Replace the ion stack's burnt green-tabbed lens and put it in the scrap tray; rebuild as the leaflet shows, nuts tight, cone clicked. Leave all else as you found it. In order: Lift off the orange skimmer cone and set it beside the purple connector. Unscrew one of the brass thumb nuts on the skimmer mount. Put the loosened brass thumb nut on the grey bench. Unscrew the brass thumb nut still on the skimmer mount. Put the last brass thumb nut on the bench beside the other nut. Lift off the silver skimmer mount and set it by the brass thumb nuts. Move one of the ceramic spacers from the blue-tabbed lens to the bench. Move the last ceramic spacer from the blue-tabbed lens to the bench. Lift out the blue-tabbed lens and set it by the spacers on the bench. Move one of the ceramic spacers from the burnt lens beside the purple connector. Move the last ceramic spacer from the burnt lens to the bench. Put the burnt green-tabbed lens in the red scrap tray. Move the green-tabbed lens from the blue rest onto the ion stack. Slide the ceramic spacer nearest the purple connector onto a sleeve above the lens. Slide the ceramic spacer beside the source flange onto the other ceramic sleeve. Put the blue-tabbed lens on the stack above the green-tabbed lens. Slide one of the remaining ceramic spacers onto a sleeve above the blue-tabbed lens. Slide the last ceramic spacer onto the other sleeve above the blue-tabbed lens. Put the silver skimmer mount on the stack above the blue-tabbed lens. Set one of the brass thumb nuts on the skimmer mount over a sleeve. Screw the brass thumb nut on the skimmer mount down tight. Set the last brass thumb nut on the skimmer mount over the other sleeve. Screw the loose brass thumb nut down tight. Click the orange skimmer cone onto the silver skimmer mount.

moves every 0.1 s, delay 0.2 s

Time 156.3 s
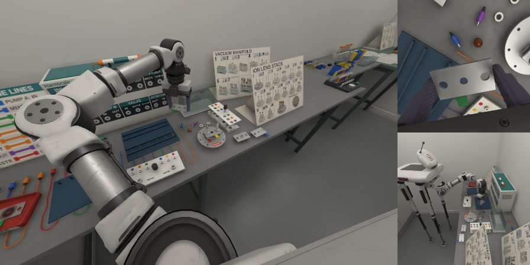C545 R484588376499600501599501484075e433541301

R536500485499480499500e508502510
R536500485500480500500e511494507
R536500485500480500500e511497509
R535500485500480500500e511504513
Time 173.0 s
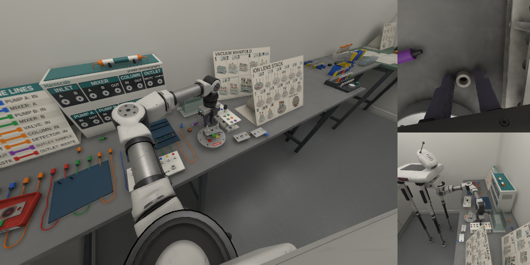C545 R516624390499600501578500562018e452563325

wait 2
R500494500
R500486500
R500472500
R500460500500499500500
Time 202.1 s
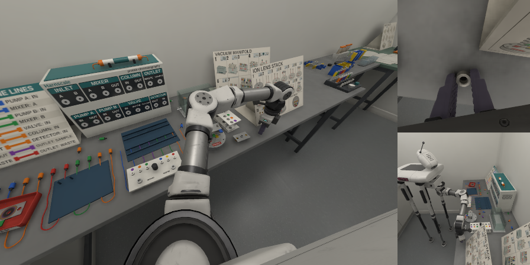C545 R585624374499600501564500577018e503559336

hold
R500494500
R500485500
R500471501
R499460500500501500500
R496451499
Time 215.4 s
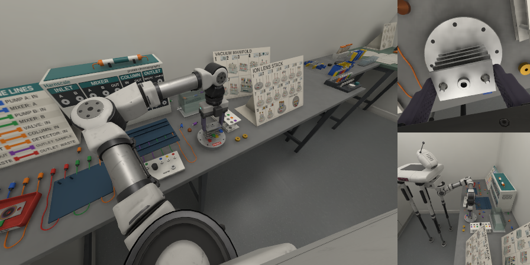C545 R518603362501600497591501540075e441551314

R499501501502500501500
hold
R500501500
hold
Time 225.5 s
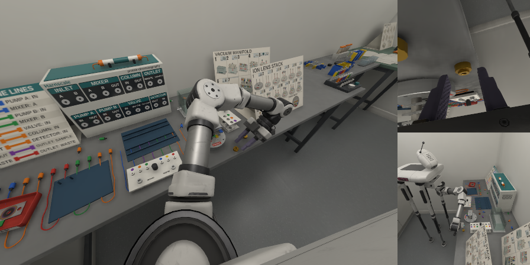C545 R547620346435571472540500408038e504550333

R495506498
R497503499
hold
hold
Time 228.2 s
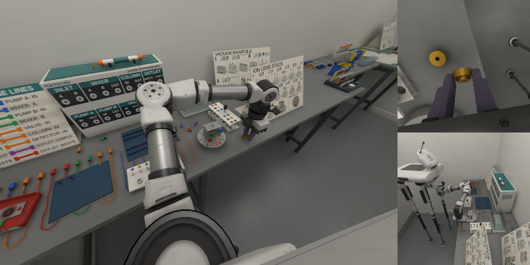C545 R562614357509599505540501408024e468552329

R517503512509500481500
R516505510509500481500
R515505509508500481500
R512506509508500481500
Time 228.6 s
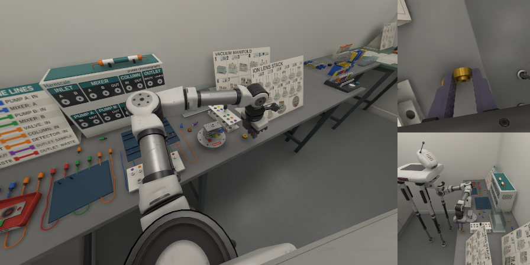C545 R569615361535592516540501408024e460559328

R510508508508499481500
R507511505508499481500
R505511503508500483500
R502507501506500489500
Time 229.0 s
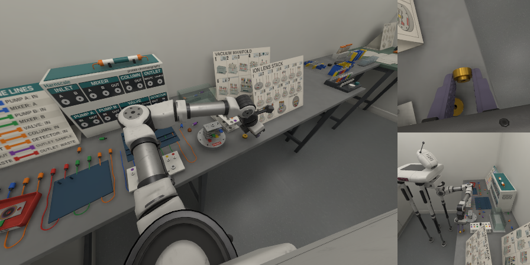C545 R573618364555580524540500409024e451571325

R501503500
R501500500500500499500
hold
hold
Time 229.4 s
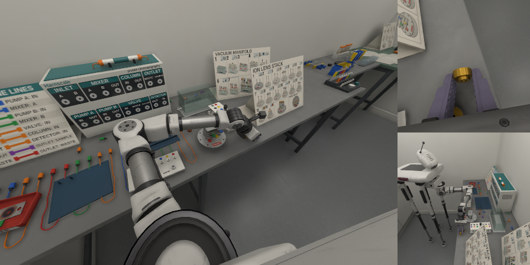C545 R574620365565571529541501409024e448577323

R499503500
R499507500
R499508500
R500505500
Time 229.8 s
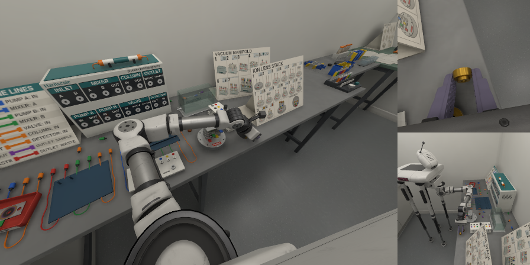C545 R574621365565571529540500408024e448578323

R500502500
R500501500
hold
hold
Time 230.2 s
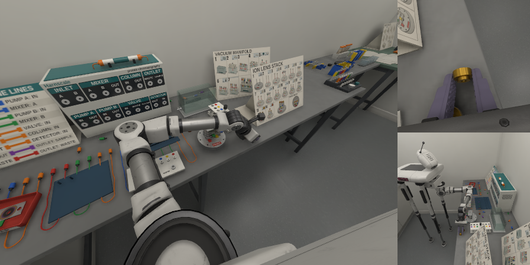C545 R574623365565571529540500408024e448579323

hold
R500501500
R500501500500500500514
hold
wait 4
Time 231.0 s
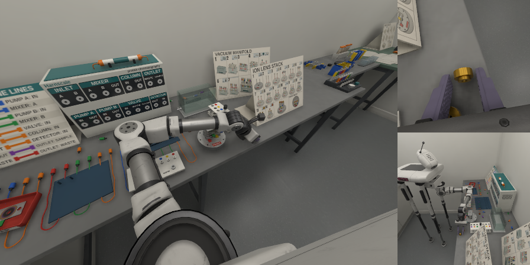C545 R574623364565570529540500408037e448579323

R500502502500500502500
R500501502497500507500
R500501502494500514500
R501500501492500518500
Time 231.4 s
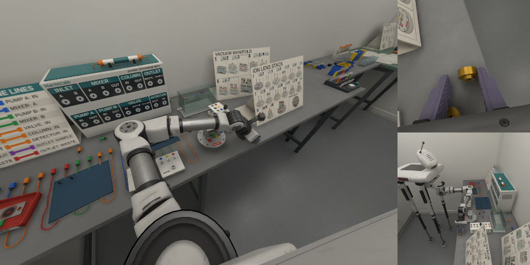C545 R574623365561575527540500408037e449577324

R501499500492500518500
R501498499492500518500
R500498499492500518500
R500498500492500518500
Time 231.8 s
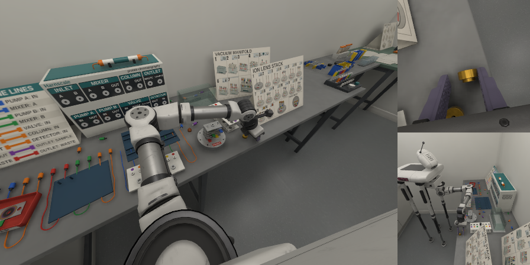C545 R574622365539590518540501408038e461566330

R500498500492500518500
R501499500492500518500
R501499500492500518500
R500499500492500518500
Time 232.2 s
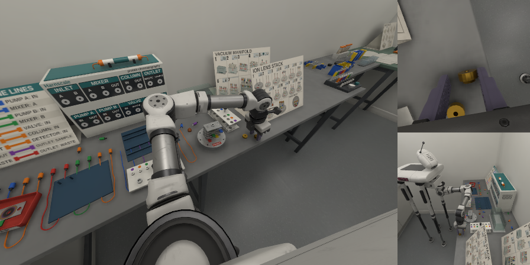C545 R574622365519598509540500409038e476559333

R500499500492500518500
R500499500492500518500
R501499501492500518500
R500500501492500518500
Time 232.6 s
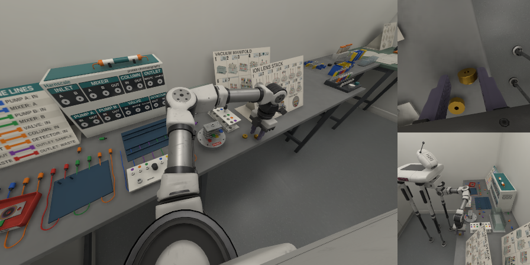C545 R574621365491600496541500409038e492556335

R500501500492501518500
R500502500492501518500
R500502500492500518500e546507494
R500502500492500518500e548504490
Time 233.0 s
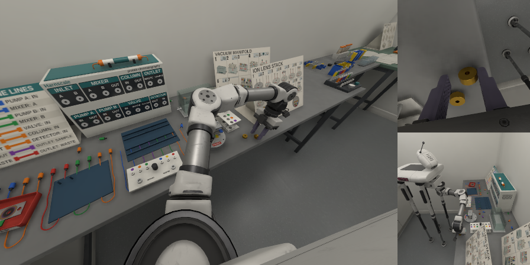C545 R574621365467593485540500408038e510558335

R500501500493500518500
R500500500494500516500e545506486
R499503499494500514500e543502483
R499501500495500512500e542499480
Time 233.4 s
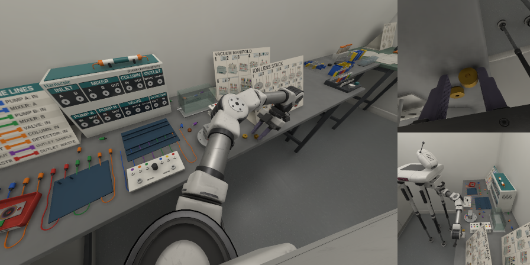C545 R574621365446581476541500409038e529561330

R500499500
Re512497494
R499500501
hold
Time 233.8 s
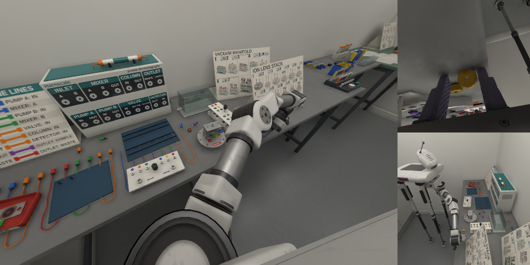C545 R574621365440575473541500409038e540560325

hold
hold
R501500499
R502500498500500501462
R502501498
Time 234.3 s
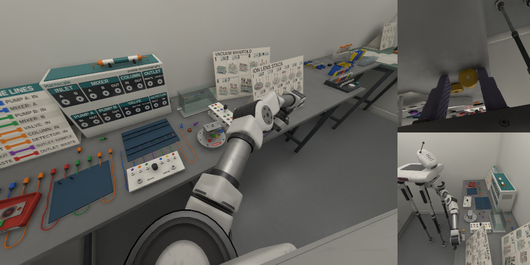C545 R574621365440575474541501409038e540560325

R501501499
hold
hold
hold
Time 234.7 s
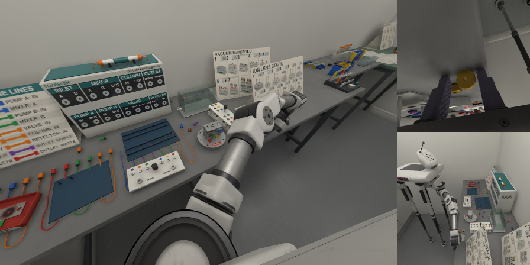C545 R575622364439575474541501409024e541561324

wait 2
R500498500503500492500
R500495500506500485500e461470512
R500493500508500481500e451465512
R501494501508500481500e451474510
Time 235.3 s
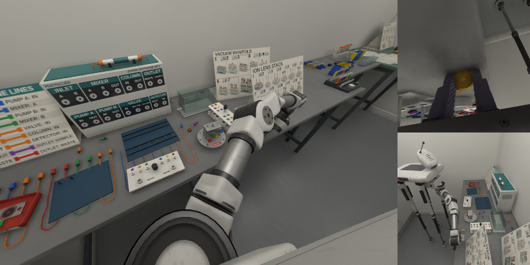C545 R575621364447581477540501408023e534554327

R501494501509500481500e451477508
R501496501508500481500e450486508
R500496501508500481500e449494508
R500497502508500481500e448504508
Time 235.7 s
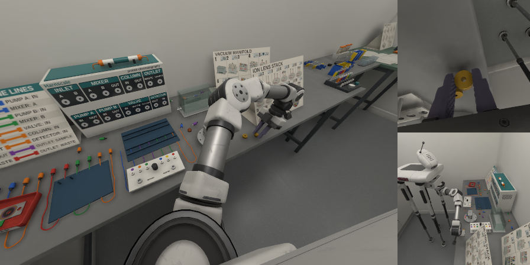C545 R575619365470595488540501408023e514545330

R500497502508499481500e448510507
R501497502508499481500e451510504
R500498502508500481500
R500499502508500481500
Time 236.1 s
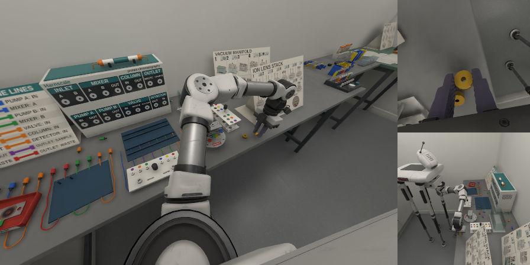C545 R575618365496600499540500409023e494548333

R500500502508500482500
R500501502508500482500
R500501502509500481500
R500501502509500481500
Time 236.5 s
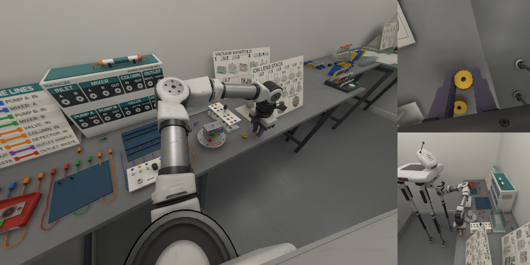C545 R575618366518598509540501408023e477549331

R500501501508500481500
R500502501508500481500
R500503501508500481500
R500504501508500481500
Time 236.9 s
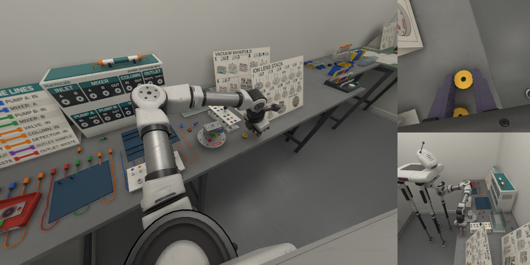C545 R575618367543588519540501408023e462554328

R500504501508500482500
R500504501508500483500
R500502500505500488500
hold
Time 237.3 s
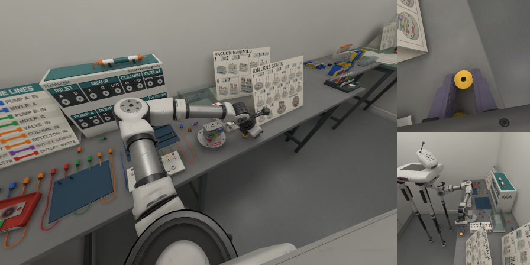C545 R575620367564572528540501408023e451563324

hold
hold
R500504500
R500506500
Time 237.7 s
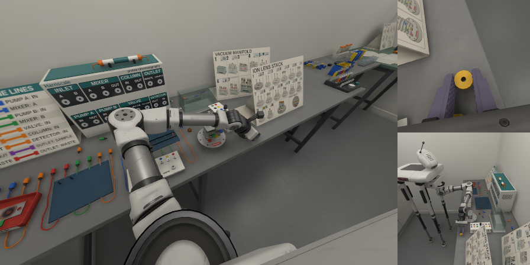C545 R575621367569566530540500408023e449566323

R500507500
R500505500500500500513
hold
hold
